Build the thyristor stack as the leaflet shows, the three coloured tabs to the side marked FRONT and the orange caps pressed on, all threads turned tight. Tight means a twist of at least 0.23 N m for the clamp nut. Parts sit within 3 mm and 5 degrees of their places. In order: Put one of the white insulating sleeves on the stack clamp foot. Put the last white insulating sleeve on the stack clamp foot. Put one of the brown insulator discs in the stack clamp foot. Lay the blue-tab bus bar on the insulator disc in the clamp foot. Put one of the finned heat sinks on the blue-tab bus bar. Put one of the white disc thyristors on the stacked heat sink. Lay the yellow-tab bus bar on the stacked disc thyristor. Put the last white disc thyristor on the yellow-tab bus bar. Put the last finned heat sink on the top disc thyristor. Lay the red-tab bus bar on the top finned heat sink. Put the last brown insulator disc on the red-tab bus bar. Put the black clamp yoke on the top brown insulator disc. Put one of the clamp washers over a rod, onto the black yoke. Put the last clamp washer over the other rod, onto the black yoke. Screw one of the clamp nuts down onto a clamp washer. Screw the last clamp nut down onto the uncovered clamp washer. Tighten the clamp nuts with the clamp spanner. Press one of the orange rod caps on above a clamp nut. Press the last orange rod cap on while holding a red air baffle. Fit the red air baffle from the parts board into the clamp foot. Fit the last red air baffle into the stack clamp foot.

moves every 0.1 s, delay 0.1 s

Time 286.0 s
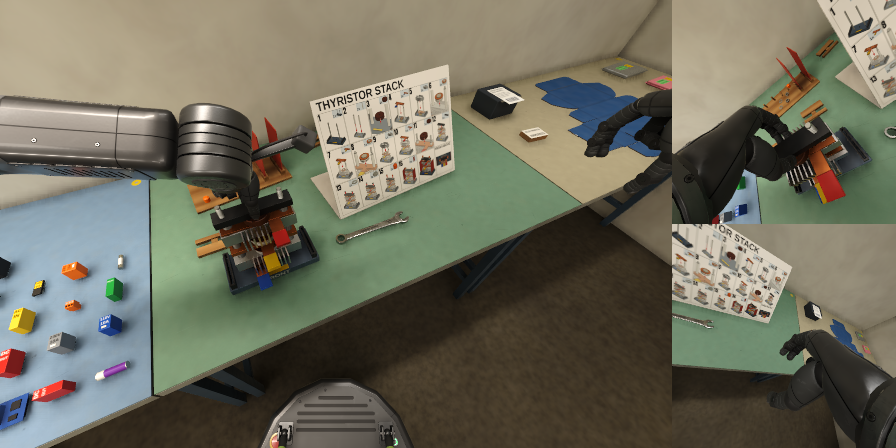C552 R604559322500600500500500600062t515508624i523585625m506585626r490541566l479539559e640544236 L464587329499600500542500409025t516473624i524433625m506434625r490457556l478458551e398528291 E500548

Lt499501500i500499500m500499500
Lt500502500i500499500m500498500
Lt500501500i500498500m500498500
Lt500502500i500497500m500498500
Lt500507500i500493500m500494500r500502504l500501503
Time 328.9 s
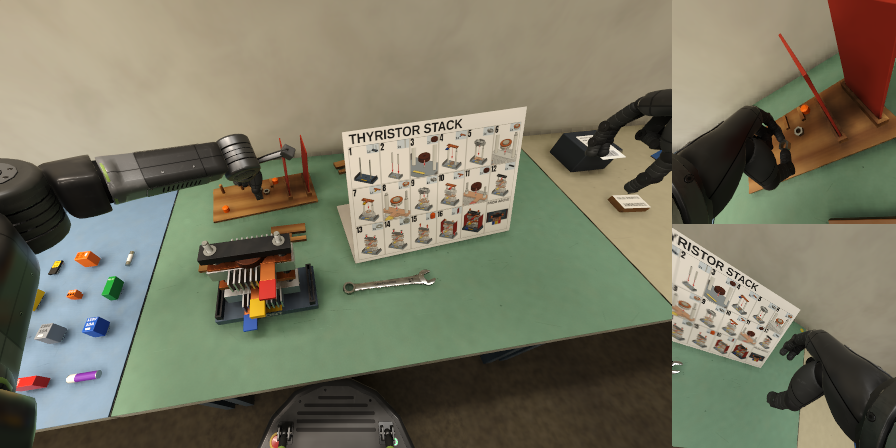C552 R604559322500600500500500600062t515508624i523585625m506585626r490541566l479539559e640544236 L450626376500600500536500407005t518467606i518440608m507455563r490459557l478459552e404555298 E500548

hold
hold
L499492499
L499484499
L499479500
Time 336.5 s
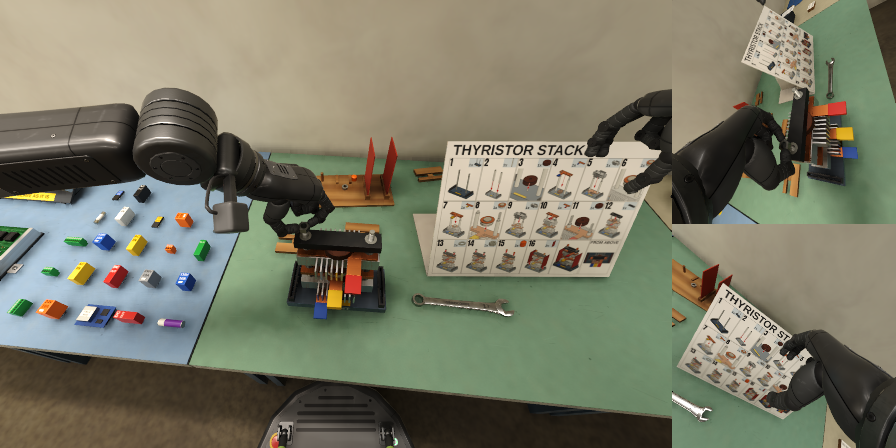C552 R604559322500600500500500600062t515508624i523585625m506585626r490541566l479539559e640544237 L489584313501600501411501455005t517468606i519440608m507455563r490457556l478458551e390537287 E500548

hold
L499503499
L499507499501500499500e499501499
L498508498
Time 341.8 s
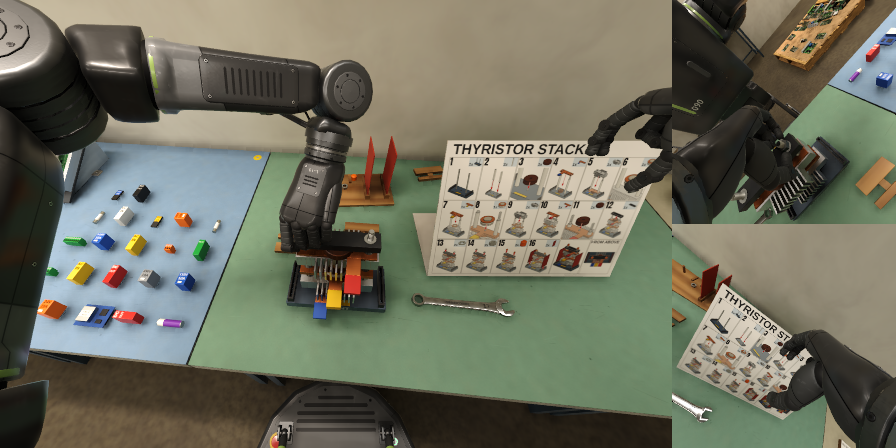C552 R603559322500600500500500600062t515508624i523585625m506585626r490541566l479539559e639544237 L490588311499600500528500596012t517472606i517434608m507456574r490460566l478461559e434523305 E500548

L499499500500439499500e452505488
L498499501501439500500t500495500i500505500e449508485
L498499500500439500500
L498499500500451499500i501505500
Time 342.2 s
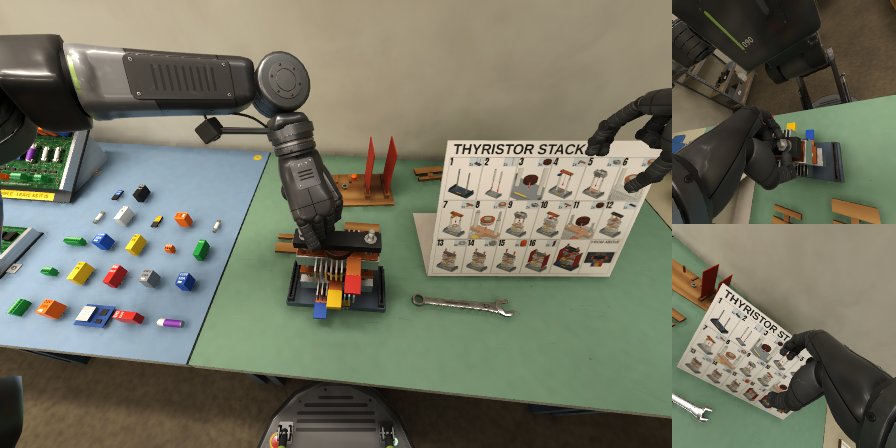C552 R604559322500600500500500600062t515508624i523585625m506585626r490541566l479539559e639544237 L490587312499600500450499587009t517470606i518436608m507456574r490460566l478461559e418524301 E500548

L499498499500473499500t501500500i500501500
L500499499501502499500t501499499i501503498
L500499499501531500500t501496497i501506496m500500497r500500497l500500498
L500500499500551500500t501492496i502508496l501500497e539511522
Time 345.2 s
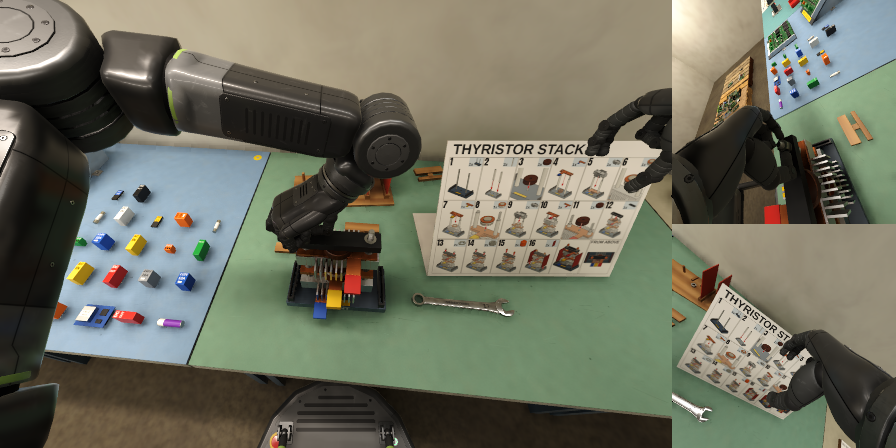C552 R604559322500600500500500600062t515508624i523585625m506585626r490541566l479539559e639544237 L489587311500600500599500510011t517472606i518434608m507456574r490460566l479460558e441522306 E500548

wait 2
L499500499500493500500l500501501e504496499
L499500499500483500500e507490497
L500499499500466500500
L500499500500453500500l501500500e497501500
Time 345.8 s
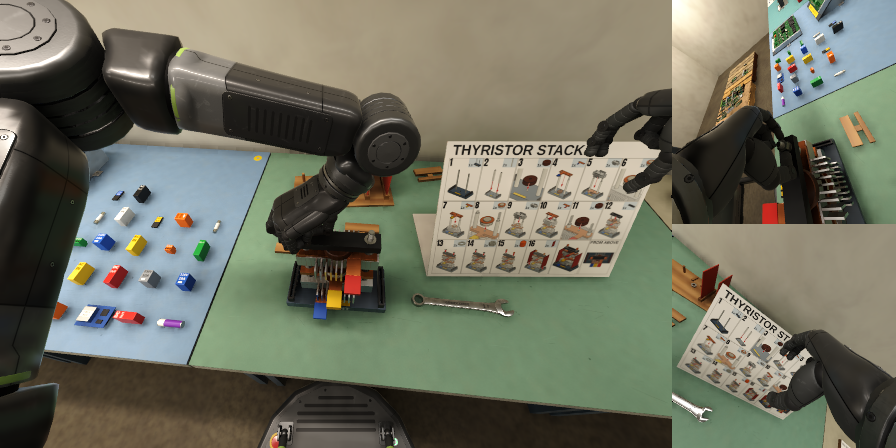C552 R604559322500600500500500600062t515508624i523585625m506585626r490541566l479539559e639544237 L489588311500600500597500524011t517472606i518434608m507456574r490460566l478461560e442521306 E500548

L500499500500444500500
L500500501500442500500
L500500500500441500500
L499499500500442500500e470505497
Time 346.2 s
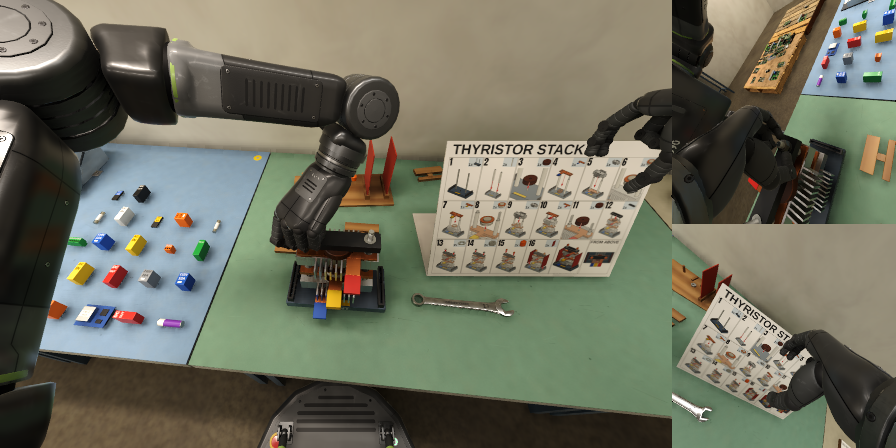C552 R603559322500600500500500600062t515508624i523585625m506585626r490541566l479539559e639544237 L490588311500600500565500576011t517472606i518434608m507456574r490460566l479461559e438523306 E500548

L499499500501441499500
L499499501501441499500e459497489
L499498501500441499500
L499498500500442500500e453504484
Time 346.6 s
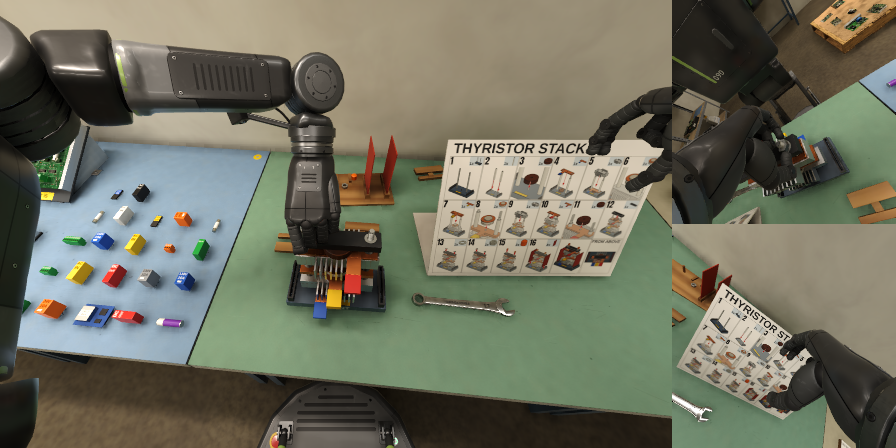C552 R604558322500600500500500600062t515508624i523585625m506585626r490541566l479539559e639544237 L490587311500600501493499600011t517471606i518434608m507456574r490460566l479461559e425523304 E500548

L499499500500442500500
L498500500500441500500
L498499500501441499500e460485471
L498499500501441499500t500498501i500503500
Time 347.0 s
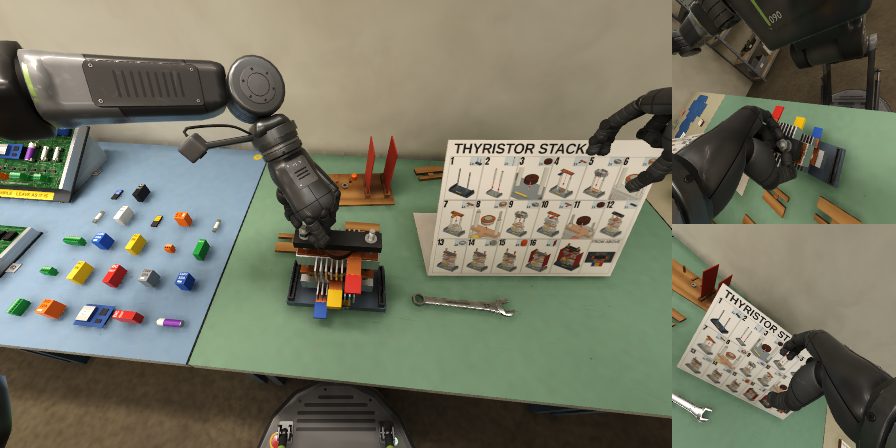C552 R604558322500600500500500600062t515508624i523585625m506585626r490541566l479539559e640544237 L490587312499600500425499567011t517471606i518434608m507456574r490460566l479461559e408524297 E500548

L498498499501442499500t500495500i500505500e482460467
L498499499500445499500i500505500
L499498499500462499500i500505500
L500498499500484499500t500501500i500502499
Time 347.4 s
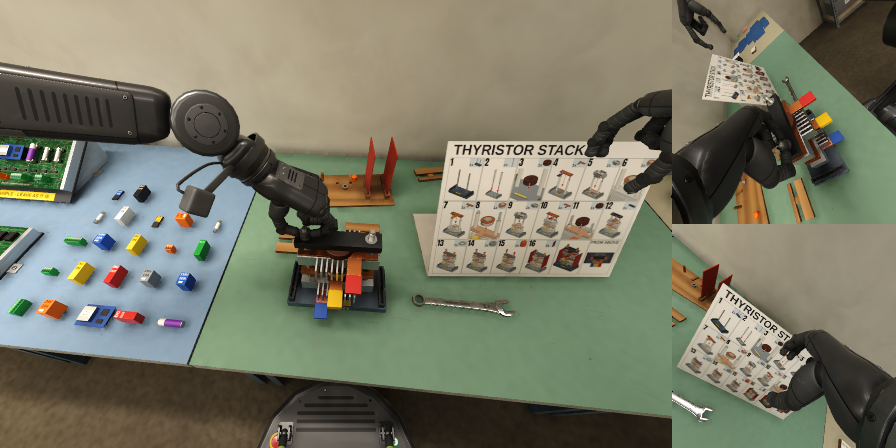C552 R604559322500600500500500600062t515508624i523585625m506585626r490541566l479539559e640544237 L490588312499600500401499490006t517468606i518438608m507456574r490460566l479461559e401507283 E500548

L500499500500514500500t501498498i501505497m500500498r500500498l500500498
L500499500500538500500t501493496i501507495m500500497r500500497
L499500501500553500500t501491496m500500497l501500497
L500499500500560499500t501490496i502508497m500500497r500500497e518543533
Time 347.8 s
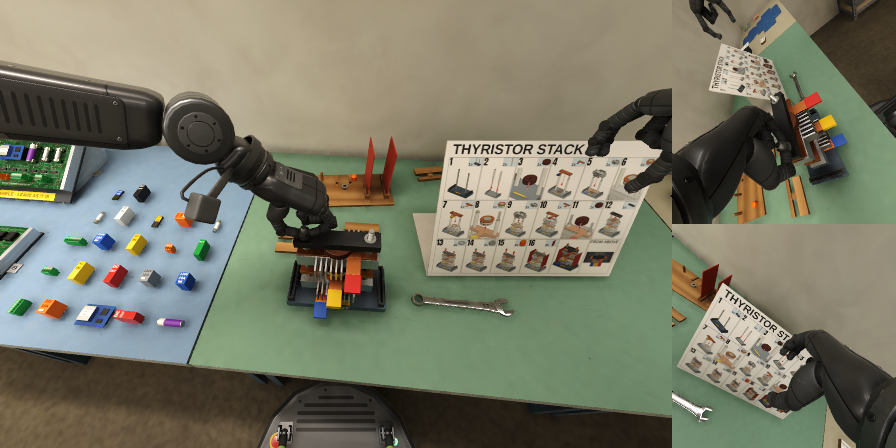C552 R604559322500600500500500600062t515508624i523585625m506585626r490541566l479539559e639544237 L490588312499600500400499503005t518468606i518440607m507456572r490460565l479461558e399514286 E500548

L501499499500562500500m500500497r500500497l501499497
L501499498499563500500t500492497m500500497e544518532
L500499498499562500500i501509496m500500497r500500497l500500498
L500500498499563500500t500492496m500500497l500500498e550508524
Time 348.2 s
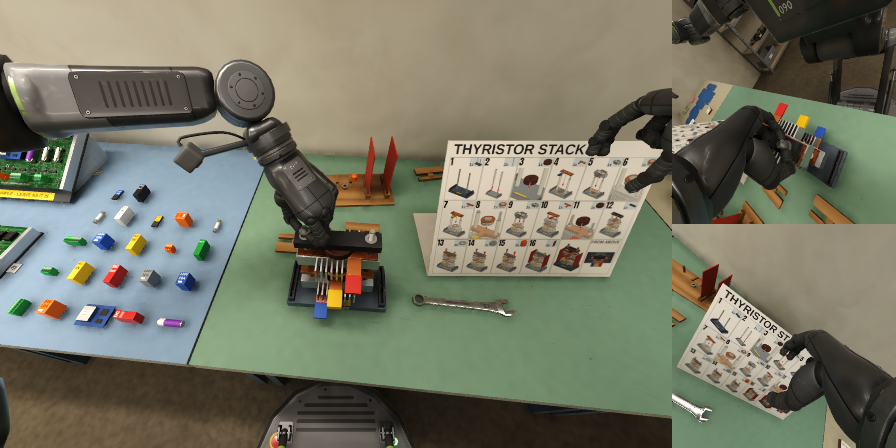C552 R604559322500600500500500600062t515508624i523585625m506585626r490541566l479539559e640544237 L490588312500600500439500579004t518467606i519440608m507456568r490460561l479460555e413529301 E500548

L500500498500562501500m500500497r500499497l500500498
L499500498501562501500e551493514
L499499498501563501500m500499498r500499498l500499498
L499499498500562501500e542492506
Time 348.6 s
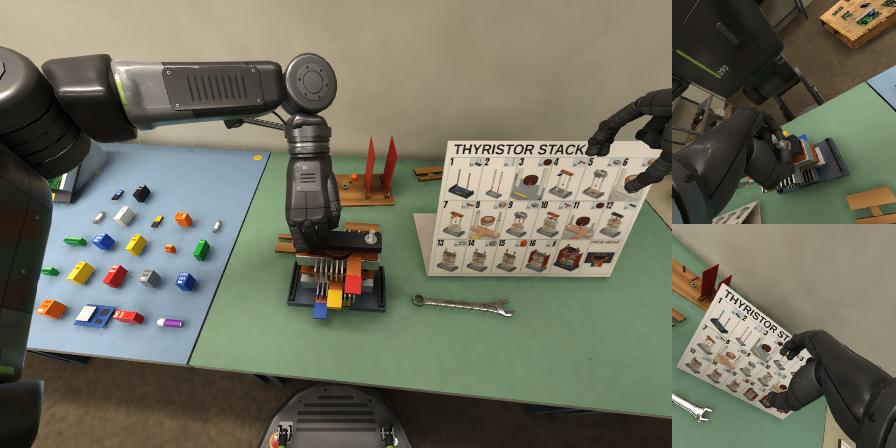C552 R604559322500600500500500600062t515508624i523585625m506585626r490541566l479539559e639544237 L490588311501600500506500600004t518467606i519440607m507456565r490459558l479460553e426530306 E500548

L499500498500562501500m500499498r500499498e533492503
L498499498501563501500e527487500
L498499498501562501500e522476495
L498499499501561501500i501507497r499499500l500499500e513486497
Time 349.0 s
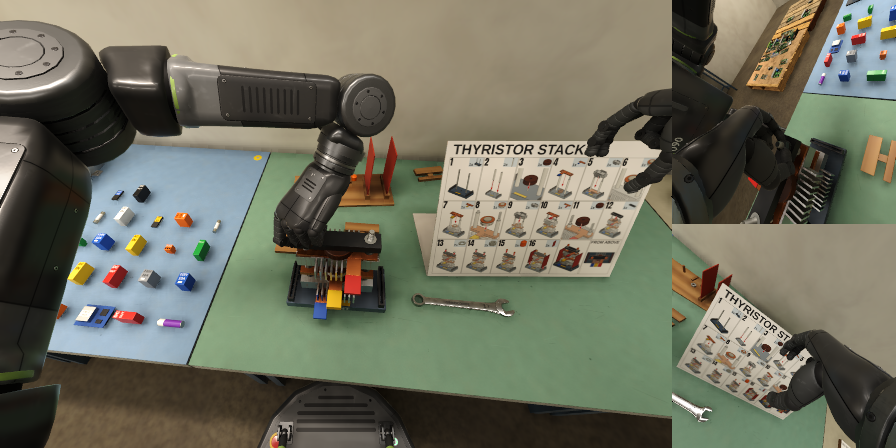C552 R604559322500600500500500600062t515508624i523585625m506585626r490541566l479539559e639544237 L490588311501600499577500564005t518467606i519440607m507455563r490458556l478459551e438527307 E500548

L498499499501546501500t500497499i500504499e504499500
L498499499501525500500t500501500i500501500r500501500l500501500
Li500499500r501501500l500501500
Lt499502500i500498499
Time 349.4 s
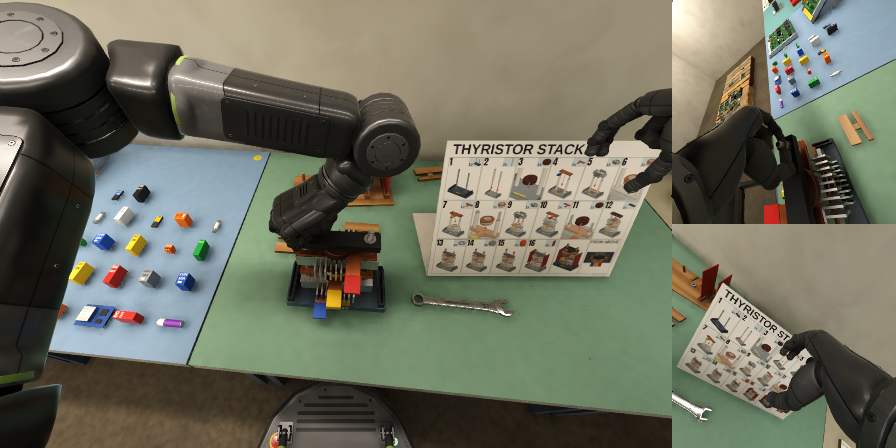C552 R603559322500600500500500600062t515508624i523585625m506585626r490541566l479539559e639544237 L489587311500600499600500509006t518468607i518440608m507455563r490458556l478459551e440525307 E500548

Lt499502500i500498499
Lt499503499i500497499
Lt500503499i500497500
Lt500501500m500501503r500500502l501500502
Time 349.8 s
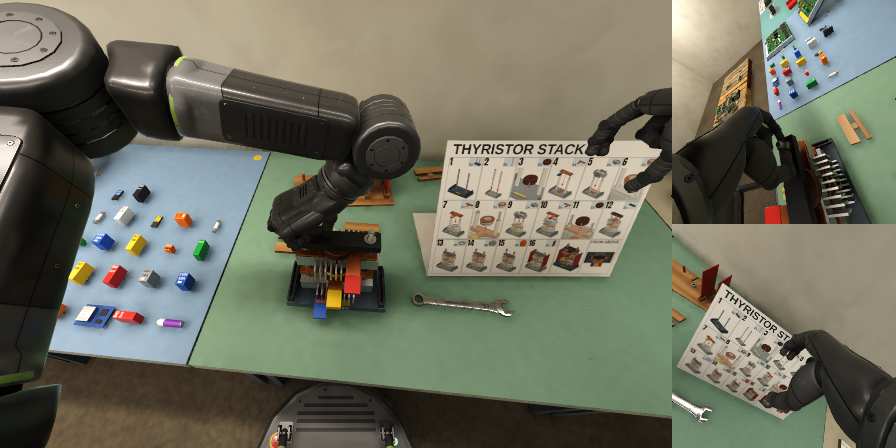C552 R603559322500600500500500600062t515508624i523585625m506585626r490541566l479539559e639544237 L489588311500600500600500508009t518470606i518437607m507455563r491459556l478460551e440525307 E500548

Lm500501506r499501504l501502503
Lm500500507r499501503l501501505
Lm500500506r499501506l500501503
Lm499500506l500500502
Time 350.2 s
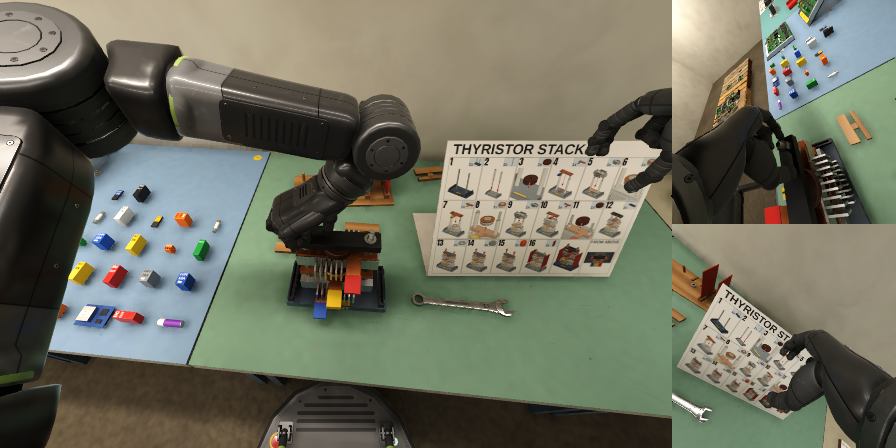C552 R604559322500600500500500600062t515508624i523585625m506585626r490541566l479539559e639544237 L489588311500600500600500508011t518472606i518435607m507456568r490460560l479461554e441524307 E500548

Lr500500504l500500502
hold
Lm500500501r500500502l501500502
hold
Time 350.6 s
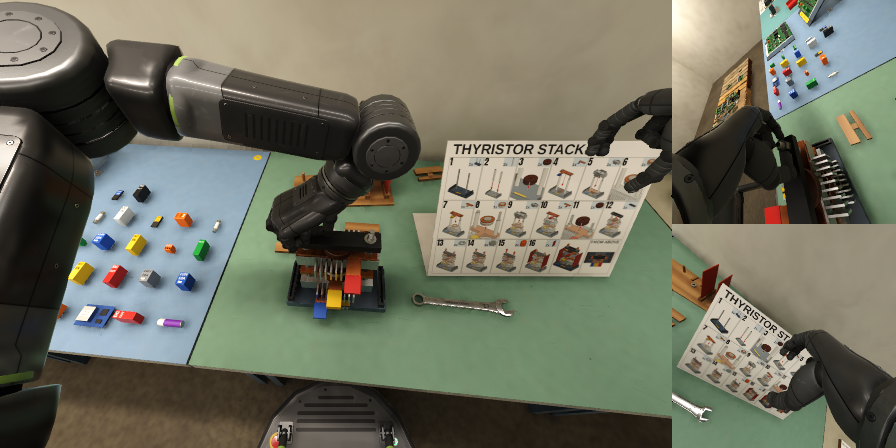C552 R604559322500600500500500600062t515508624i523585625m506585626r490541566l479539559e639544237 L489588311500600500600500508011t518471606i518435607m506456574r490460565l479461558e441524307 E500548

Ll500500502
L499500499500498500500
L499500499500491500500l500500501e505493498
L500500499500480500500e507489497
L500498500501463500500
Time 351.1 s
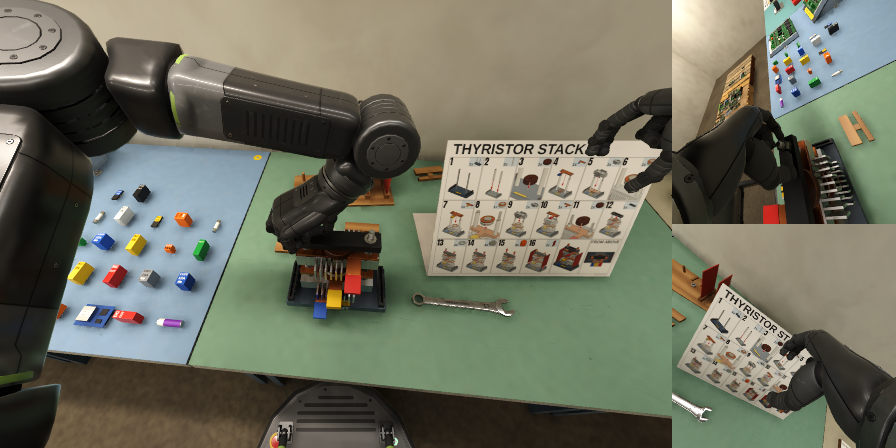C552 R604558322500600500500500600062t515508624i523585625m506585626r490541566l479539559e639544237 L489588311500600500598500520011t518471606i518435607m506456574r490460566l478461559e442522306 E500548

L500498500500449500500e497503501
L500500500500442500500
L500500501500440500500e481504499
L500500500500439499500
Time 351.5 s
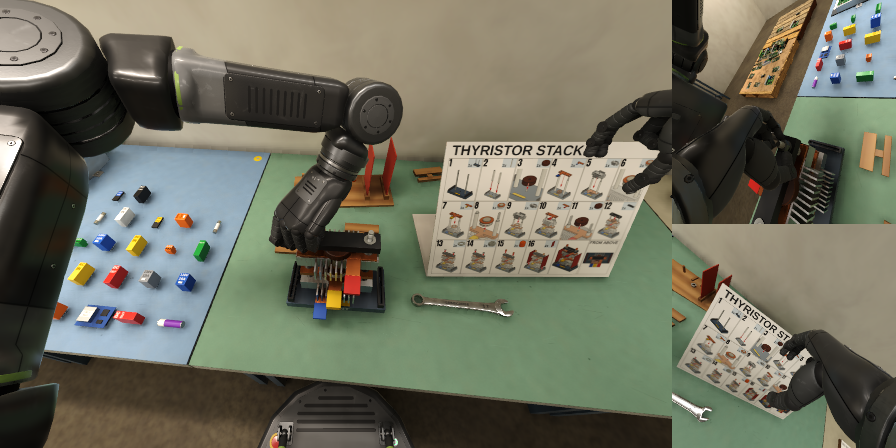C552 R603559322500600500500500600062t515508624i523585625m506585626r490541566l479539559e639544237 L490588311499600500569500572011t518471606i518435607m506456574r490460566l478461559e440524307 E500548

L499499501500440499500
L499498500500440499500
L499499500500439500500e458500489
L499499500500440500500
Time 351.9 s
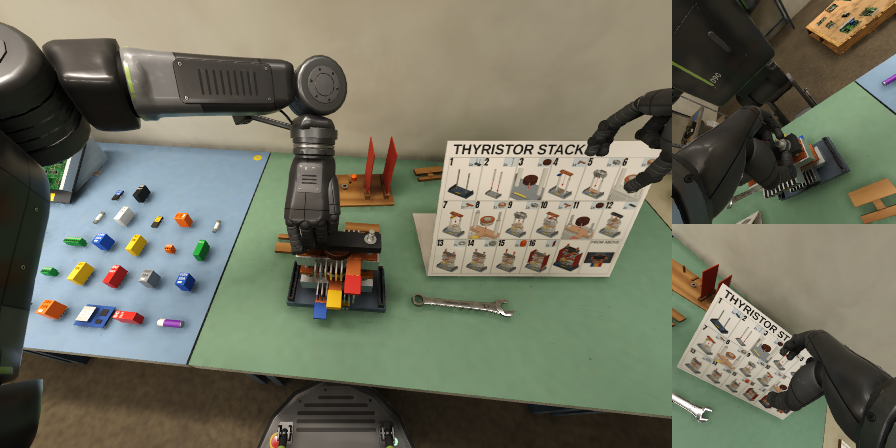C552 R604559322500600500500500600062t515508624i523585625m506585626r490541566l479539559e639544237 L490588311499600500487500599011t518471606i518435607m506456574r490460566l478461559e423526304 E500548

L499499501501440500500e454491479
L498499500501440499500
L498498500501439499500
L498499500500440499500e463480469
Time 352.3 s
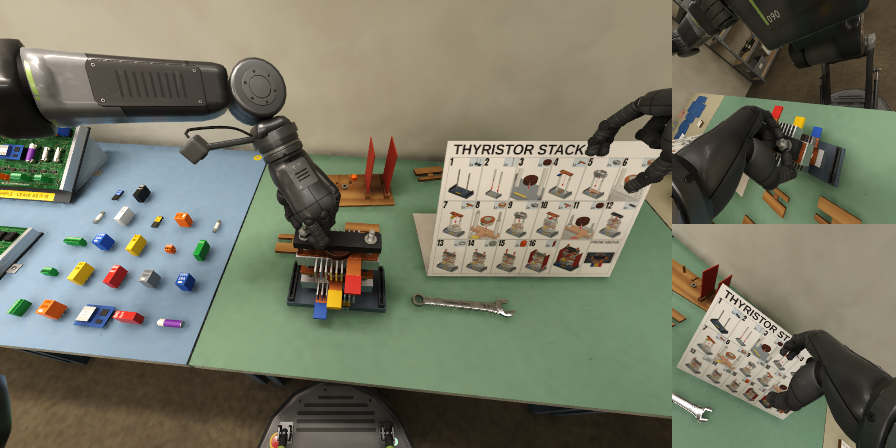C552 R604559322500600500500500600062t515508624i523585625m506585626r490541566l479539559e639544237 L490588312499600500420499560011t518471606i518435607m506456574r490460566l478461559e406522295 E500548

L498499500500440499500t500496500i500503501
L498498499501441499500t500495500i500504501e492449465
L499498499501446499500i500505500
L499498499500466499500t500502500i500505500
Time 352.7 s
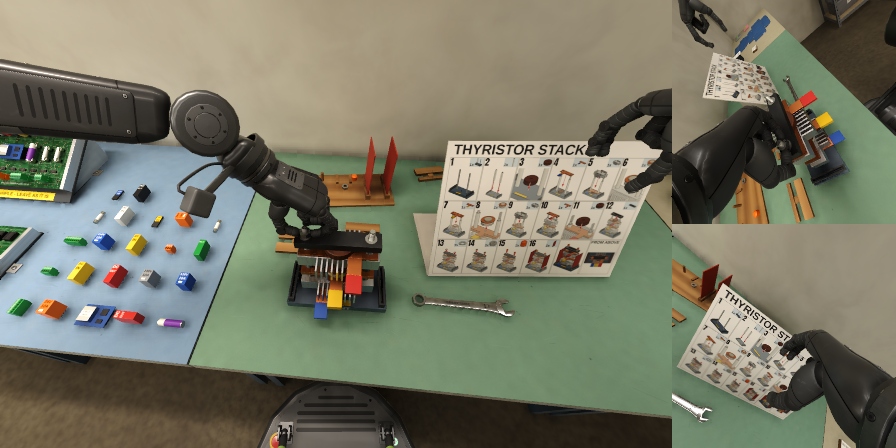C552 R604559322500600500500500600062t515508624i523585625m506585626r490541566l479539559e640544237 L490588312499600500400499496007t518469607i518437608m506456574r490460566l478461559e401512286 E500548

L500499499500489499500t500500499i500502499
L500499500500519500500t501496497i501505497m500500498r500499498l500500498
L499500501500540500500t501491495i501507495m500500497r500500497l501500497e481558526
L499500501499555500500t501491496i501507496m500500497
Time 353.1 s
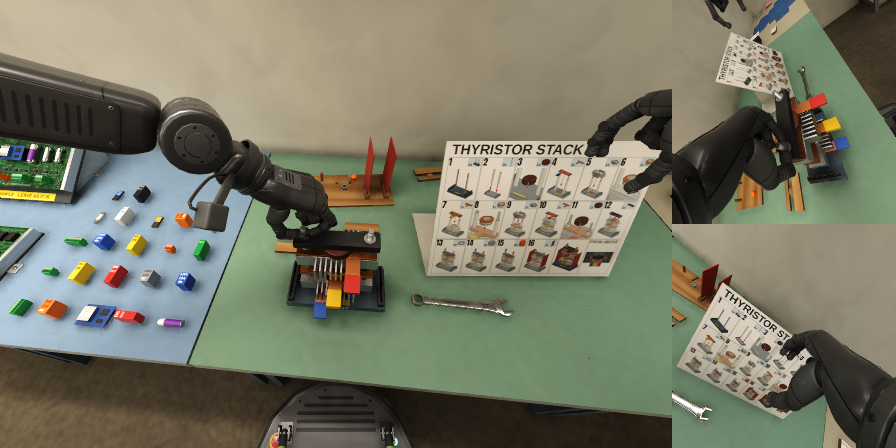C552 R604559322500600500500500600062t515508624i523585625m506585626r490541566l479539559e639544237 L490588312499600500400499491006t518469606i518440607m506456573r490460565l478461558e402505283 E500548

L500499500500561500500t500491496i501508496m500500497r500500497l501499497
L501499499500564500500t500492497m500500497r500500497e530536535
L501499499499565499500m500500497l501499498
L501499499499565500500m500500497r500500497l500500498e548515530
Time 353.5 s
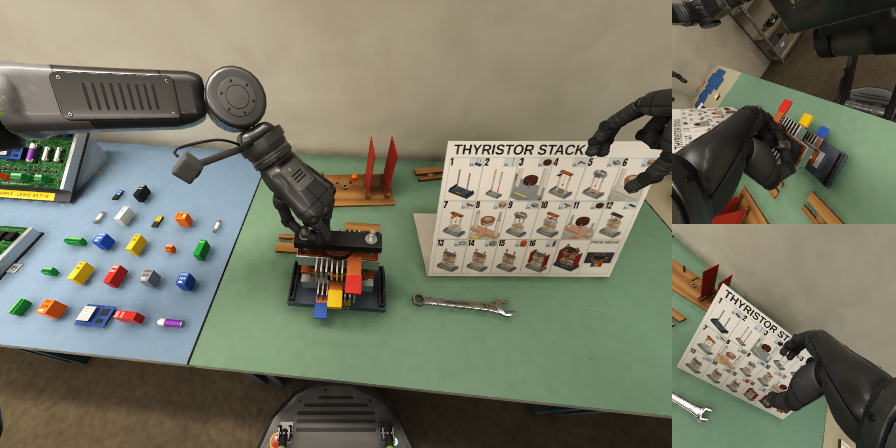C552 R604559322500600500500500600062t515508624i523585625m506585626r490541566l479539559e640544237 L490588312499600501422499563004t518467606i518440607m506456569r490460561l479460555e404524295 E500548

L500499499499565500500m500500497l500500498e553509525
L500499498500564500500
L500499498499564500500m500500497r500499498l500499498e551498515
L499499498500565501500e549493511
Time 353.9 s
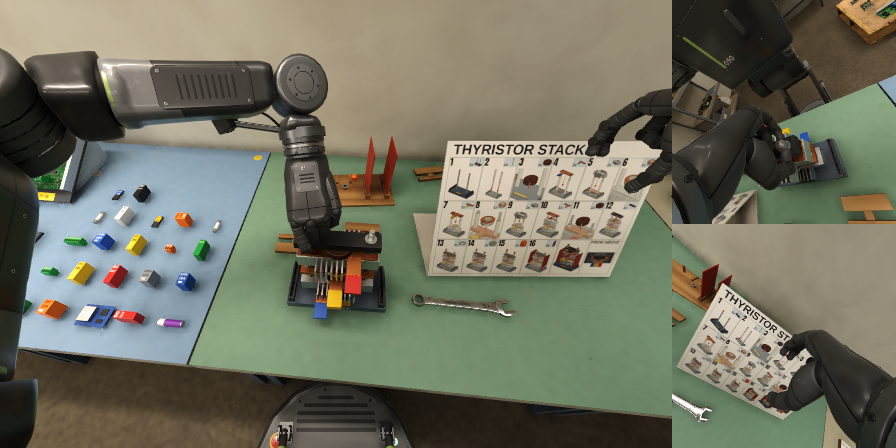C552 R604559322500600500500500600062t515508624i523585625m506585626r490541566l479539559e639544237 L490588311500600501494499600004t518467606i518440607m506456566r490460559l479460553e422529304 E500548

L499499498500565501500
L499499498500565501500m500499498r500499498l500499499e535497505
L499499498500565501500e528488500
R498498499 L498499498500565501500e523479496
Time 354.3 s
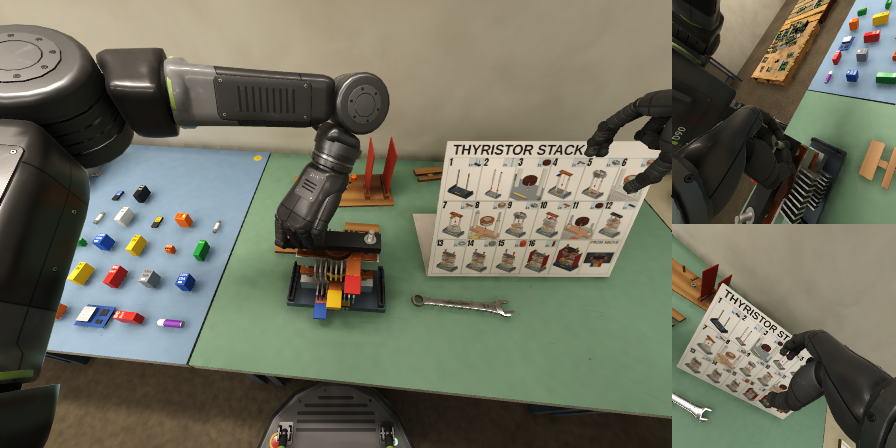C552 R604559322500600500500500600062t515508624i523585625m506585626r490541566l479539559e639544237 L490588311500600500570500571004t518467606i518440607m506456563r490459557l478459551e436528307 E500548

L498499497500563501500t500493497i502508497r500499500e512487497
L498499497500546501500t500497499i501503499e504503501
Lt500501500i500499500r500500501
L499499498500506500500r500501500
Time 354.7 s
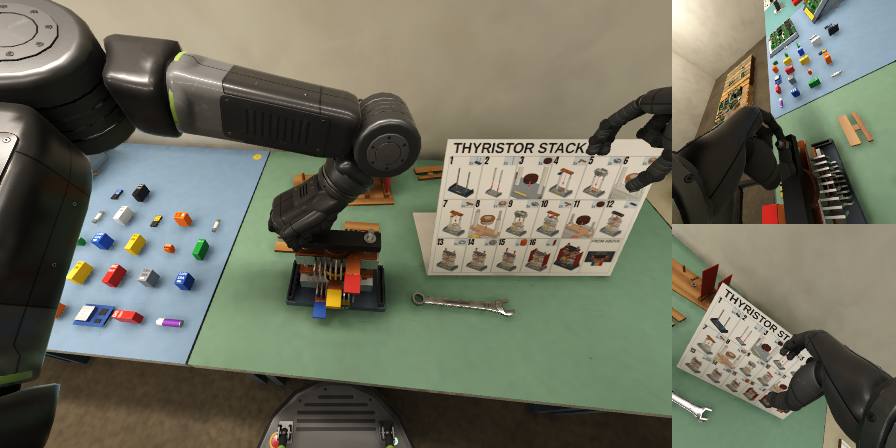C552 R603558322500600500500500600062t515508624i523585625m506585626r490541566l479539559e639544237 L489587311500600500600500509005t519467606i519440607m506455562r490458556l478458551e441523306 E500548

Lt499502500i499498500
Lt499502500i499498500
Lt499503500i499497500
hold
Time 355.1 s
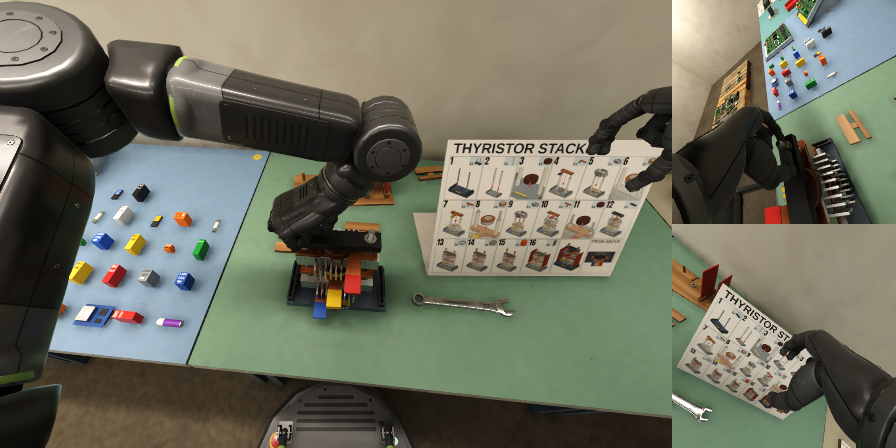C552 R603558322500600500500500600062t515508624i523585625m506585626r490541566l479539559e639544237 L489587310500600500600500507009t518470606i518437607m506455562r490459556l478458551e441524307 E500548

Li500498500m500501503r500500502l500501501
Lm500501507r500502503l500502504
Lm500502508r500501506l500501503
Lm500501507r500501504l501501505
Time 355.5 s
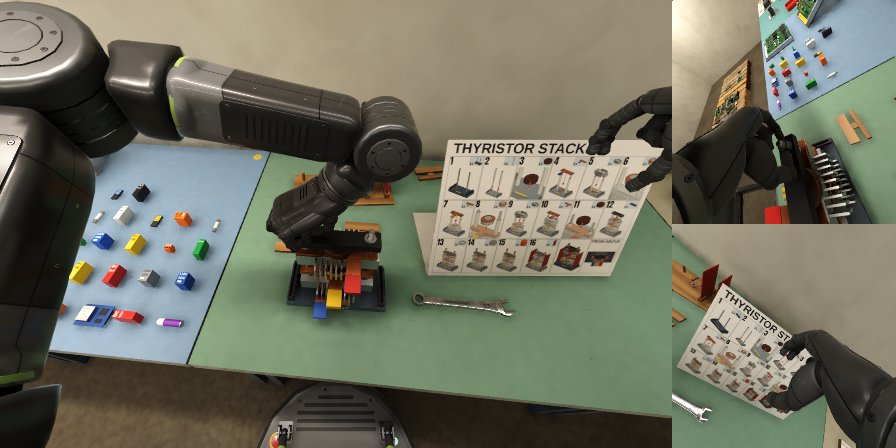C552 R603558322500600500500500600062t515508624i523585625m506585626r490541566l479539559e639544237 L489588310500600500600500507011t518471606i518435607m506456567r491460559l478460553e441524307 E500548

Lm500500505
Lm500499504r500500502l500500503
Ll500500502
Lr500500502l500500502
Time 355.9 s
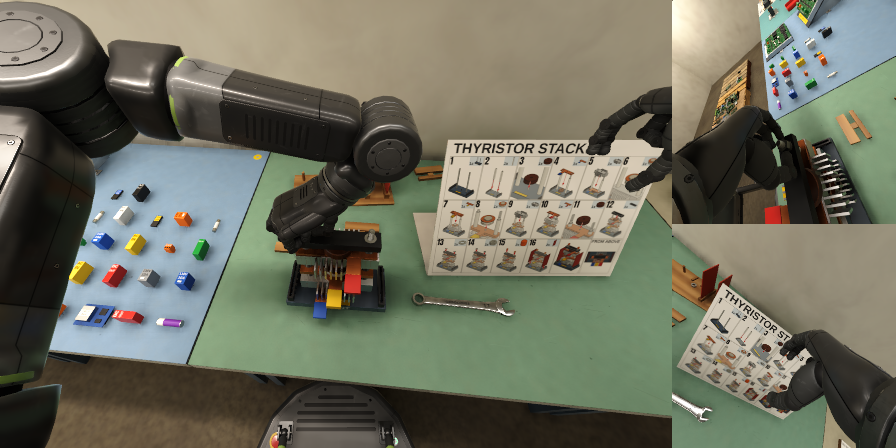C552 R603558322500600500500500600062t515508624i523585625m506585626r490541566l479539559e639544237 L489587310500600500600500507011t518471606i518435607m506457573r491460563l478460557e441524307 E500548

Lr500500502
hold
Lr500500502l500500501
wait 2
L499499500500493500500e503496499
L499499500500484500500e506489497
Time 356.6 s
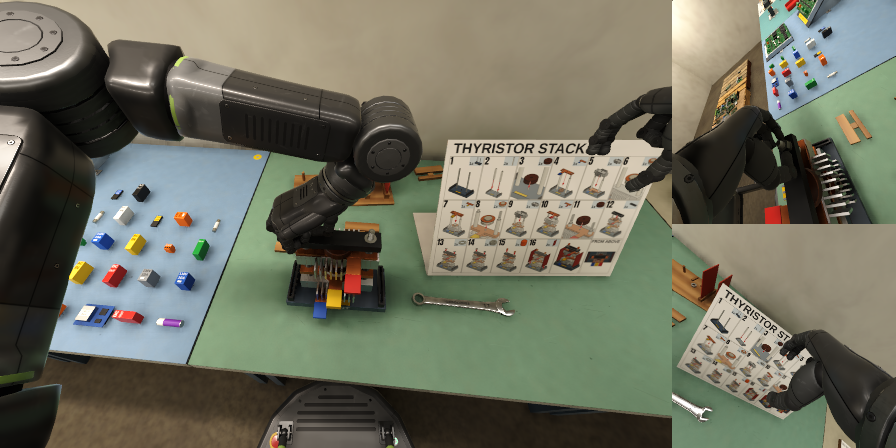C552 R603558322500600500500500600062t515508624i523585625m506585626r490541566l479539559e639544237 L489588310500600500600500509011t518471606i518435608m506456574r491460566l478460559e441524307 E500548

L499499500500467500500
L500500500500452500500e499500500
L500500500500442499500
L500499501500440499500e483505500
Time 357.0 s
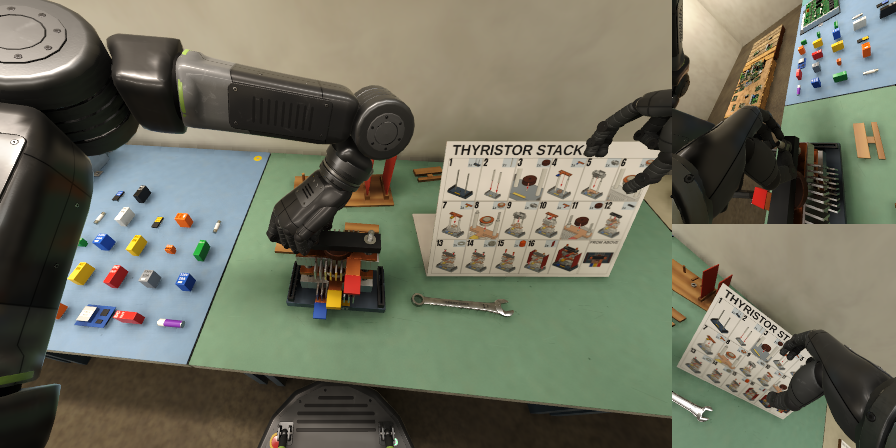C552 R603559322500600500500500600062t515508624i523585625m506585626r490541566l479539559e639544237 L490588311499600500585500552011t518471606i518435608m506456574r491460566l478460559e441523307 E500548

L500499500500440499500
L500499500500439500500
L499499500500440500500
L499499501500440500500e460500490
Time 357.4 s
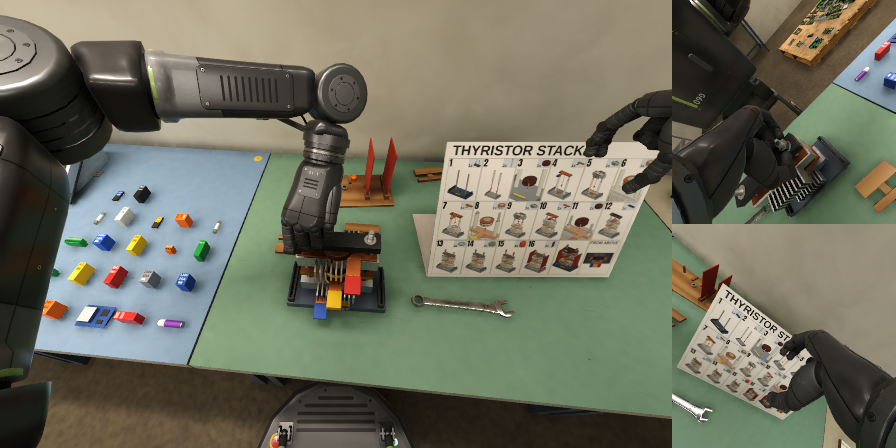C552 R603559322500600500500500600062t515508624i523585625m506585626r490541566l479539559e639544237 L490589311499600500522500598011t518471606i518435608m506456574r491460566l478460559e432526306 E500548

L499499501500440500500
L499499501501439500500e453492480
L498498500501440499500e454488476
L498499500501440499500
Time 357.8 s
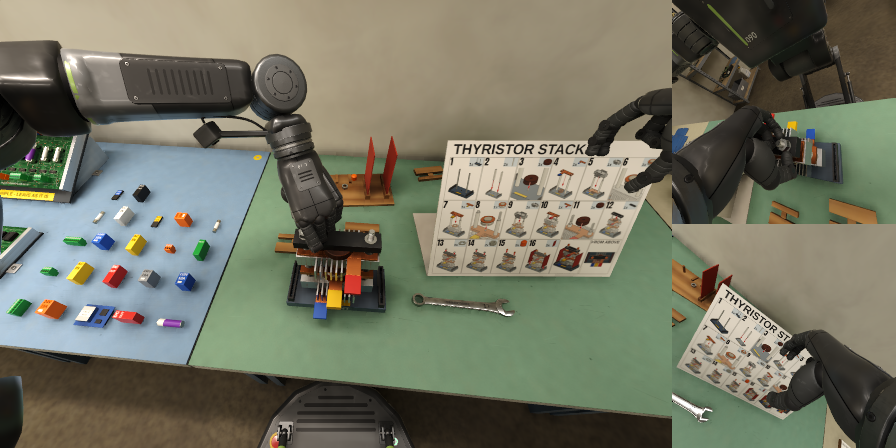C552 R604559322500600500500500600062t515508624i523585625m506585626r490541566l479539559e639544237 L490588312499600500446499584011t518471606i518435608m506456574r491460566l478460559e416525301 E500548

L498499499501440499500
L498499499501441499500t500497500i500502500
L498499499501442499500t499495500i500505500e484460467
L499499500500445499500
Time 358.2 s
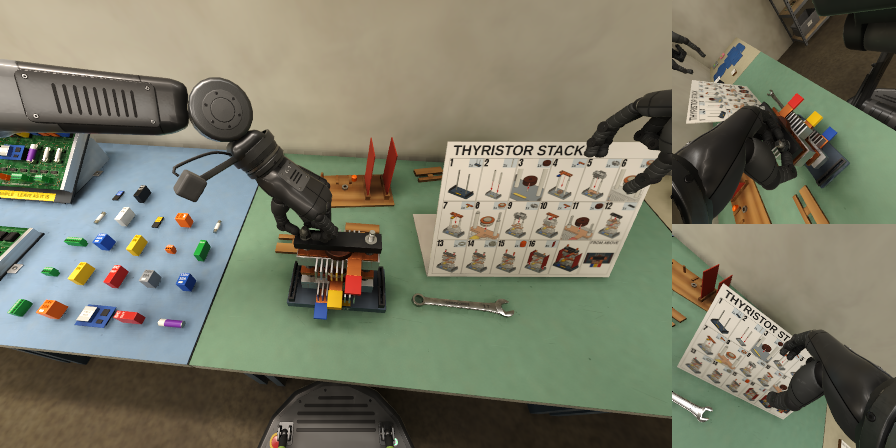C552 R604559322500600500500500600062t515508624i523585625m506585626r490541566l479539559e640544237 L490589312499600501401499512009t518470606i518436607m506456574r491460566l478460559e401515288 E500548

L499498499500461499500t500501500i501505500
L499498500500482499500t501501499i500500499
L500499500500511500500t501497498i500503498m500500498r499499498l501500498
L500500500500537500500t501492496i501506496m500500497r500500497
